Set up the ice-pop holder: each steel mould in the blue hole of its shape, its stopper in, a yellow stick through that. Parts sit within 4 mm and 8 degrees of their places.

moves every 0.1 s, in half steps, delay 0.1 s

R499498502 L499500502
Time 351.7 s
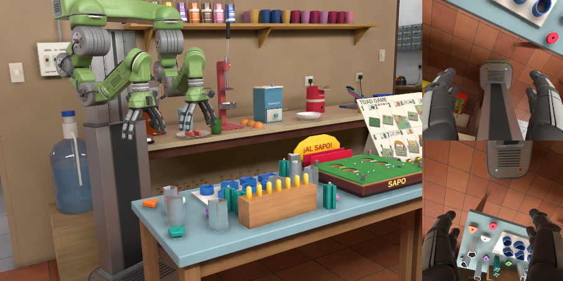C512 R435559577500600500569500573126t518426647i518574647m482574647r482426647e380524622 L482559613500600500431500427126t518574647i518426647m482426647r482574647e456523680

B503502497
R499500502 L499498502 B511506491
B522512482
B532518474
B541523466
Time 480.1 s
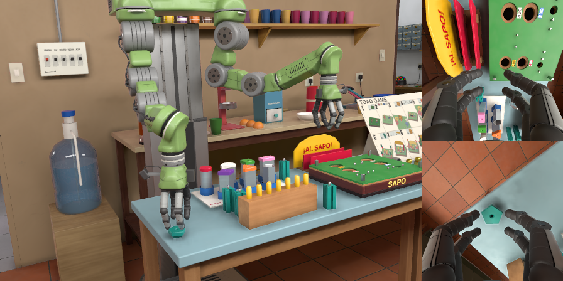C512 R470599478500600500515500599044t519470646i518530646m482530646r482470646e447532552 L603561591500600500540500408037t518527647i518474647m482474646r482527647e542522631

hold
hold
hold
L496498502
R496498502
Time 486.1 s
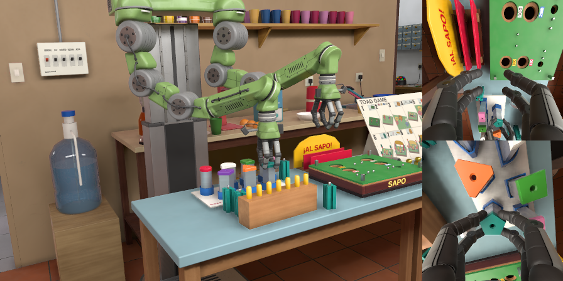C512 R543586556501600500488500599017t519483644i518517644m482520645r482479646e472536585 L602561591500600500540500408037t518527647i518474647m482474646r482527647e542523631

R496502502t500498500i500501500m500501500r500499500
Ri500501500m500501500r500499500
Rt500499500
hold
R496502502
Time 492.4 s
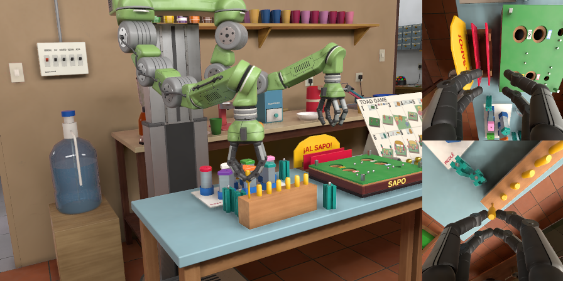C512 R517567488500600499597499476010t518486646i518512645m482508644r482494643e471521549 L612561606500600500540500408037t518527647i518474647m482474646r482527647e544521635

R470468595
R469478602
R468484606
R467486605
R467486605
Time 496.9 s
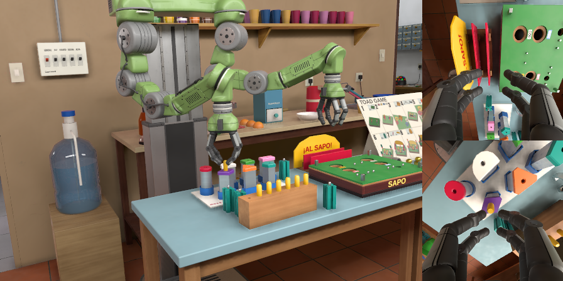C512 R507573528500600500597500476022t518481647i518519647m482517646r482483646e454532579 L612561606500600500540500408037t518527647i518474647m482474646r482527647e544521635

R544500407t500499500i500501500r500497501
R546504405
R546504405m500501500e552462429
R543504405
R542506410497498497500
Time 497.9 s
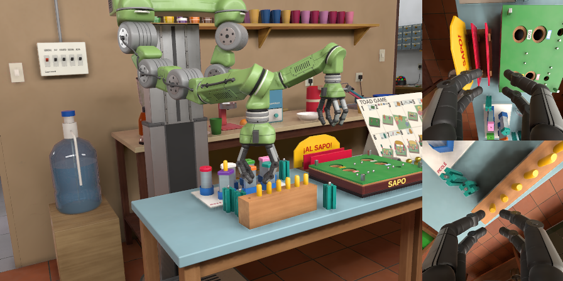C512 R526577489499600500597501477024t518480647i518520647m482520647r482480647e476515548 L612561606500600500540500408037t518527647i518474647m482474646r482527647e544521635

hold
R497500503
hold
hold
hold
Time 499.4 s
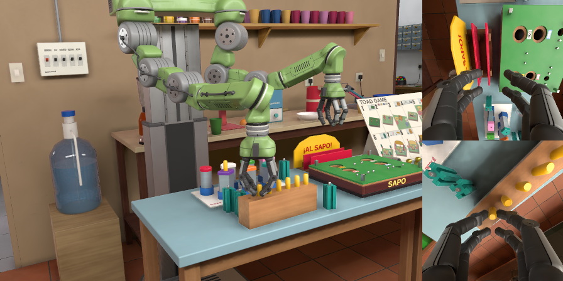C512 R525585489500600500597500476010t518487646i518513646m482508644r482493644e476517548 L612561606500600500540500408037t518527647i518474647m482474646r482527647e544521635

R499476502i500491497
R497456503t500506498r500503499
R496426502
R495406509
R495420543
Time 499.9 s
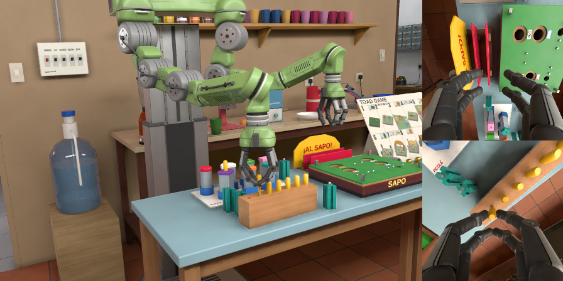C512 R525571489500600499597500476010t518487646i518513646m482507644r482493644e475514549 L612561606500600500540500408037t518527647i518474647m482474646r482527647e544521635

R492450584
R489470606
R490480612
R490486614
R491486613e473506566 Le501502498
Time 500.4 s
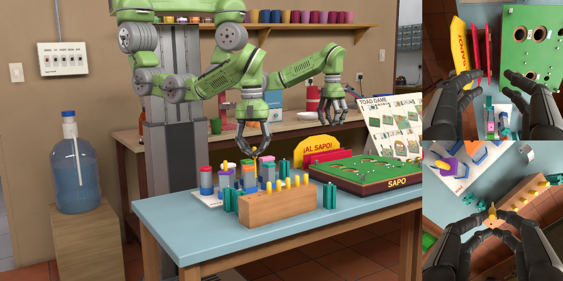C512 R524562516501600499597499476010t518487646i518513646m482507644r482493644e469521567 L612561606500600500540500408037t518527647i518474647m482474646r482527647e544521635

R490486612
R490488609
R491500594
R495506571
R495510540
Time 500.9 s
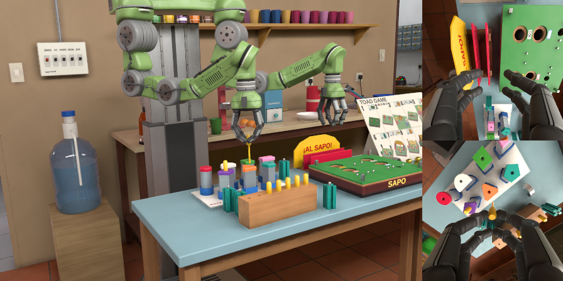C512 R523560542500600499597500476010t518487646i518513646m482507644r482493644e462524582 L612561606500600500540500408037t518527647i518474647m482474646r482527647e544521635

R497508513
hold
hold
R497500500
hold
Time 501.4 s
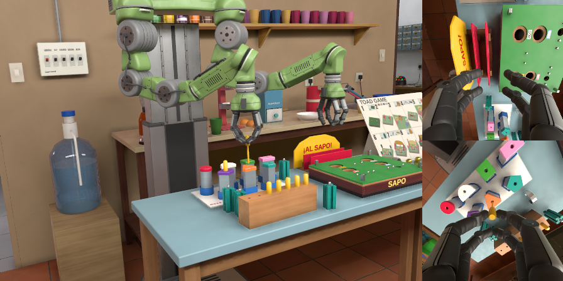C512 R523561543500600500597500476010t518487646i518513646m482507644r482493644e462524582 L612561606500600500540500408037t518527647i518474647m482474646r482527647e544521635

R496500502t500508497i500489496m500495498r500505498
R496508502i500488495m500494497r500506497
R494518500t500509497i500487495r500507497
R494526500m500494497e496512502
R496534502e493512505
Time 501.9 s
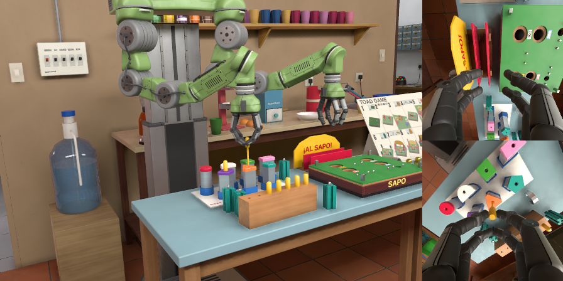C512 R523565543500600500597500477009t518487646i518513646m482506644r482494644e461526583 L612561606500600500540500408037t518527647i518474647m482474646r482527647e544521635

R497548500
R497558500
R497556500
R497548500
R497532500
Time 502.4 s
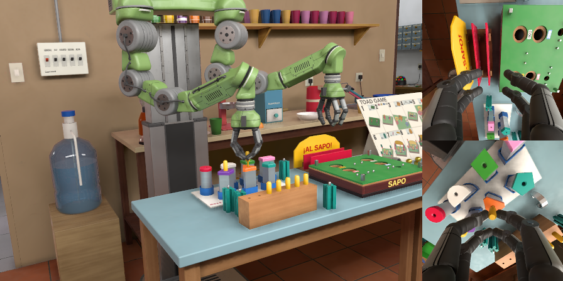C512 R523579543500600500597500476009t518487646i518513646m482506644r482494644e460533584 L612561606500600500540500408037t518527647i518474647m482474646r482527647e544521635

R497516500t500507497i500490496m500495498r500505498
Rt500502499i500497499m500498499r500502499
R496504502t500499500i500501500m500501500r500499500
Rt500498500i500501500m500501500r500499500
Rt500498500i500502500m500502500r500498500
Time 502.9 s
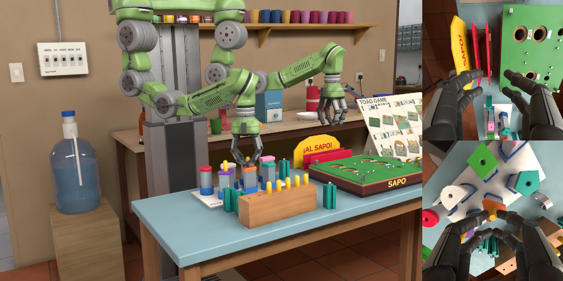C512 R523580543500600500597500476012t518486646i518514646m482507644r482493644e460534584 L612561606500600500540500408037t518527647i518474647m482474646r482527647e544521635

Rt500498500
hold
Rt500497500i500503500m500503500r500497500
Rt500496500i500504500m500508501r500492501
Rm500509502r500491502
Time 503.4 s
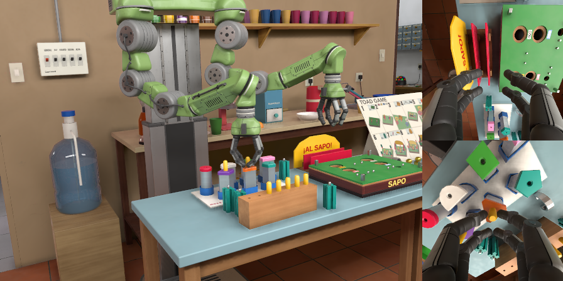C512 R523581543500600500597500476018t518483646i518517646m482511644r482489644e459535584 L612561606500600500540500408037t518527647i518474647m482474646r482527647e544521635

Rt500498501i500503501m500508502r500492502
R497496500m500505502
R497480500m500503501r500497501
R500464494
R505464465
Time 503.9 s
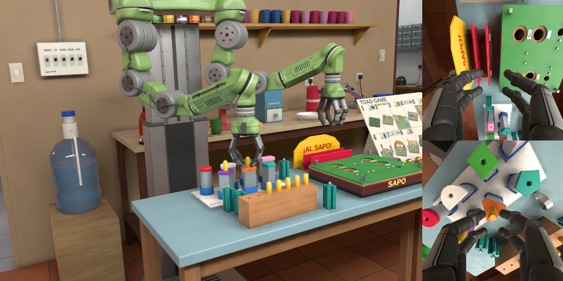C512 R523577543500600500597500477024t518481647i518520647m482519647r482481646e460533583 L612561606500600500540500408037t518527647i518474647m482474646r482527647e544521635

R514472431m500501500r500499500
R520486407
R519498399
R519502396
R519502396
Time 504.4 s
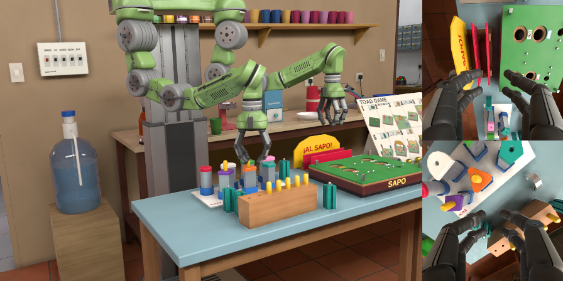C512 R527574521499600500597501477024t518481647i518520647m482520647r482480647e471525568 L612561606500600500540500408037t518527647i518474647m482474646r482527647e544521635

R519502396
R519504399
R515510416
R512514439497498497500
R506514468
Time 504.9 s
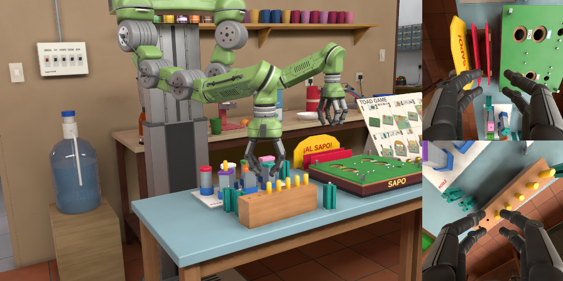C512 R532576496499600501597501477024t518481647i518520647m482520647r482480647e480513551 L612561606500600500540500408037t518527647i518474647m482474646r482527647e544521635

R501510490
hold
R497500503
hold
hold
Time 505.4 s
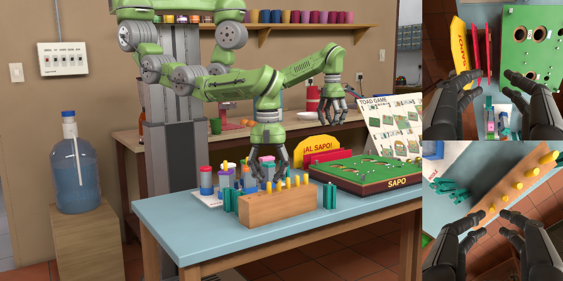C512 R533578493500600500597500477024t518481647i518520647m482520647r482480647e480513550 L612561606500600500540500408037t518527647i518474647m482474646r482527647e544521635

R497514503
R497526503500502500500t500504500i500497500m500497500r500503500
R495532503t500506500i500494500m500495500r500505500
R496530502m500495500
R496520502t500505500i500494500m500495500r500505500
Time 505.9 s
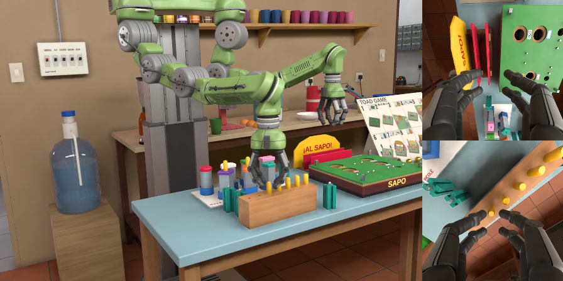C512 R533584493500600500597500476016t518485647i518517647m482517647r482483647e480514550 L612561606500600500540500408037t518527647i518474647m482474646r482527647e544521635

R497506500i500495500m500495500r500505500
Rt500504498i500495498m500496498r500504498
Rt500507497i500491496m500492497r500508497
R496500502t500508496i500490495m500493496r500507496
R496494502t500508497i500490496m500493498r500506498
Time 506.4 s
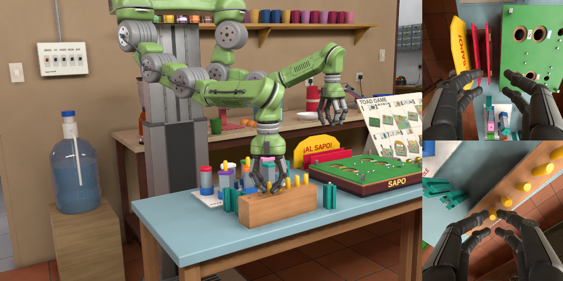C512 R533585493500600500597500476010t518487647i518513646m482509645r482491645e480514550 L612561606500600500540500408037t518527647i518474647m482474646r482527647e544521635

R496478502m500496499
R497456503
R497428500
R496410507
R496416539
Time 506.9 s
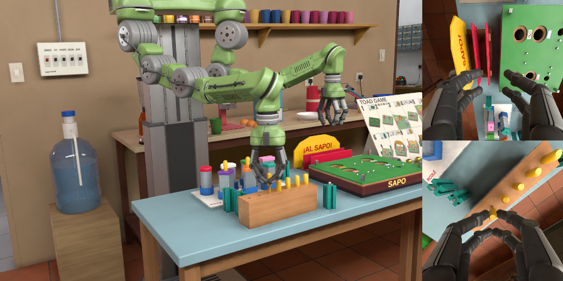C512 R533571494500600499597500476009t518488646i518513646m482506644r482493644e480512550 L612561606500600500540500408037t518527647i518474647m482474646r482527647e544521635

R496438573
R494460597
R492470606
R490476609
R490478609
